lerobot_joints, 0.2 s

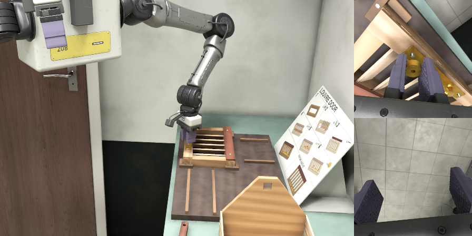R joints 117 50 -91 102 -73 98 -15, 502 -251 631, 13 6 -99, 93 -36 10, 94. L joints 22 78 -84 128 34 -57 153, 199 365 105, 1 1 -100, -100 8 -1, 20. Torso joints 525. Base. Camera 1348 -591 840, -72 56 -40, 61 79 2
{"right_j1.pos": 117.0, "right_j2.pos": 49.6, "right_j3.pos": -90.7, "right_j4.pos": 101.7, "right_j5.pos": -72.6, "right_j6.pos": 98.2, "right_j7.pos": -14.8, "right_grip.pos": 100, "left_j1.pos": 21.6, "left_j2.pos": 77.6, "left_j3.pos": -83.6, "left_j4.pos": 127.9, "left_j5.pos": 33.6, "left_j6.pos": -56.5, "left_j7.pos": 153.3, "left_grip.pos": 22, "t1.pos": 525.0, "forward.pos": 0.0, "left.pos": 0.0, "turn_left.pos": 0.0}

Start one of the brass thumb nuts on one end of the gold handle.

{"right_j1.pos": 117.0, "right_j2.pos": 49.6, "right_j3.pos": -90.7, "right_j4.pos": 101.7, "right_j5.pos": -72.6, "right_j6.pos": 98.2, "right_j7.pos": -14.8, "right_grip.pos": 100, "left_j1.pos": 21.6, "left_j2.pos": 77.4, "left_j3.pos": -83.6, "left_j4.pos": 127.6, "left_j5.pos": 33.6, "left_j6.pos": -56.4, "left_j7.pos": 153.2, "left_grip.pos": 0, "t1.pos": 524.9, "forward.pos": 0.0, "left.pos": 0.0, "turn_left.pos": 0.0}
